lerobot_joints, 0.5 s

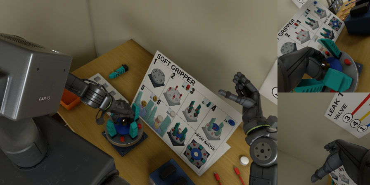R joints 9 54 3 117 108 -30 62, 515 -231 443, 17 97 17, 98 -15 -15, 81, tips 13 -10 103, 18 89 104, 3 90 105, -11 90 102, -24 88 86. L joints 72 47 -108 121 31 -47 57, 417 78 111, -1 1 -100, -75 66 2, 33, tips 13 -17 104, 20 -62 105, 5 -62 105, -8 -34 56, -18 -32 50. Torso joints 916. Base. Camera -19 -284 998, 52 35 -78, 56 -83 0
{"right_j1.pos": 8.7, "right_j2.pos": 54.5, "right_j3.pos": 2.6, "right_j4.pos": 116.6, "right_j5.pos": 107.6, "right_j6.pos": -30.1, "right_j7.pos": 62.0, "right_grip.pos": 100, "right_thumb_x.pos": 12.5, "right_thumb_y.pos": -10.4, "right_thumb_z.pos": 103.3, "right_index_x.pos": 17.8, "right_index_y.pos": 89.0, "right_index_z.pos": 104.3, "right_middle_x.pos": 3.3, "right_middle_y.pos": 89.6, "right_middle_z.pos": 105.3, "right_ring_x.pos": -10.6, "right_ring_y.pos": 89.9, "right_ring_z.pos": 102.2, "right_little_x.pos": -23.6, "right_little_y.pos": 87.9, "right_little_z.pos": 85.8, "left_j1.pos": 71.9, "left_j2.pos": 46.7, "left_j3.pos": -107.8, "left_j4.pos": 121.5, "left_j5.pos": 30.7, "left_j6.pos": -46.7, "left_j7.pos": 56.7, "left_grip.pos": 41, "left_thumb_x.pos": 13.0, "left_thumb_y.pos": -16.6, "left_thumb_z.pos": 104.3, "left_index_x.pos": 19.6, "left_index_y.pos": -61.9, "left_index_z.pos": 105.0, "left_middle_x.pos": 5.0, "left_middle_y.pos": -61.8, "left_middle_z.pos": 105.1, "left_ring_x.pos": -8.1, "left_ring_y.pos": -33.8, "left_ring_z.pos": 55.5, "left_little_x.pos": -17.7, "left_little_y.pos": -32.5, "left_little_z.pos": 50.2, "t1.pos": 916.2, "forward.pos": 0.0, "left.pos": 0.0, "turn_left.pos": 0.0}

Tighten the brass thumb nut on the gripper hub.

{"right_j1.pos": 8.7, "right_j2.pos": 54.5, "right_j3.pos": 2.5, "right_j4.pos": 116.6, "right_j5.pos": 107.5, "right_j6.pos": -30.0, "right_j7.pos": 62.1, "right_grip.pos": 100, "right_thumb_x.pos": 12.5, "right_thumb_y.pos": -10.3, "right_thumb_z.pos": 103.3, "right_index_x.pos": 17.8, "right_index_y.pos": 89.0, "right_index_z.pos": 104.3, "right_middle_x.pos": 3.3, "right_middle_y.pos": 89.6, "right_middle_z.pos": 105.3, "right_ring_x.pos": -10.6, "right_ring_y.pos": 89.9, "right_ring_z.pos": 102.2, "right_little_x.pos": -23.6, "right_little_y.pos": 87.8, "right_little_z.pos": 85.8, "left_j1.pos": 63.3, "left_j2.pos": 43.5, "left_j3.pos": -100.2, "left_j4.pos": 124.5, "left_j5.pos": 20.1, "left_j6.pos": -67.5, "left_j7.pos": 78.8, "left_grip.pos": 41, "left_thumb_x.pos": 12.9, "left_thumb_y.pos": -16.7, "left_thumb_z.pos": 104.3, "left_index_x.pos": 19.6, "left_index_y.pos": -61.7, "left_index_z.pos": 105.0, "left_middle_x.pos": 5.0, "left_middle_y.pos": -61.9, "left_middle_z.pos": 105.0, "left_ring_x.pos": -8.1, "left_ring_y.pos": -33.9, "left_ring_z.pos": 55.4, "left_little_x.pos": -18.0, "left_little_y.pos": -33.0, "left_little_z.pos": 49.6, "t1.pos": 916.2, "forward.pos": 0.0, "left.pos": 0.0, "turn_left.pos": 0.0}
